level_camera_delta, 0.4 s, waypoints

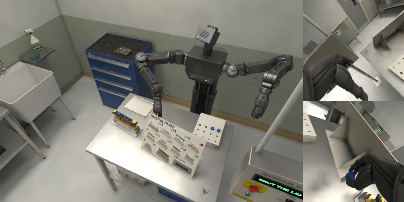R 1 1128 942, 0 100 1, 1 1 -100, 16, tips 13 23 104, 21 52 105, 5 52 104, -9 35 47, -18 35 43. L 556 894 753, 0 100 0, 50 0 87, 81, tips 13 10 103, 18 -89 104, 3 -90 105, -11 -90 102, -24 -88 86. Base. Camera 2197, -4 72 69, 100 5 0

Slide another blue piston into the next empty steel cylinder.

R333485520500500500486t503517495i498490496m500494498r500500500l500500500 L500500500500500500500 B500500500
